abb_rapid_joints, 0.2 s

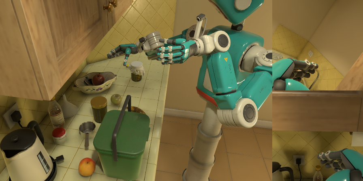R joints 30 53 -13 137 10 -95 112, 371 -238 1340, 81 20 -55, 36 -91 20, 63, tips 10 -8 81, 14 69 82, 3 70 83, -8 70 80, -19 69 68. L joints 67 15 -33 124 3 -90 125, 391 32 1500, 72 -70 2, -69 -72 -5, 63, tips 10 8 81, 14 -69 82, 3 -70 83, -8 -70 80, -19 -69 68. Torso joints 628. Camera 720 407 1716, -46 -67 -58, -83 56 0
T_ROB_R: MoveAbsJ [29.6,53.2,-13.1,137.4,10.2,-94.7,111.9], vmax, fine, tool0;
T_ROB_R: g_MoveTo 63.4;
T_ROB_R: Set_thumb [9.8,-7.6,81.3];
T_ROB_R: Set_index [13.9,69.4,82.1];
T_ROB_R: Set_middle [2.6,69.8,82.7];
T_ROB_R: Set_ring [-8.3,70.1,80.3];
T_ROB_R: Set_little [-18.6,68.7,67.6];
T_ROB_L: MoveAbsJ [67.3,15.4,-32.8,124.4,3.4,-90.1,124.5], vmax, fine, tool0;
T_ROB_L: g_MoveTo 63.4;
T_ROB_L: Set_thumb [9.9,7.6,81.3];
T_ROB_L: Set_index [13.9,-69.4,82.1];
T_ROB_L: Set_middle [2.6,-69.7,82.7];
T_ROB_L: Set_ring [-8.3,-70.2,80.2];
T_ROB_L: Set_little [-18.6,-68.6,67.6];
Set_torso [628.3];

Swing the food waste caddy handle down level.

T_ROB_R: MoveAbsJ [28.8,39.4,-21.2,135.1,-6.3,-97.0,94.4], vmax, fine, tool0;
T_ROB_L: MoveAbsJ [67.3,15.3,-32.9,124.5,3.3,-90.1,124.5], vmax, fine, tool0;
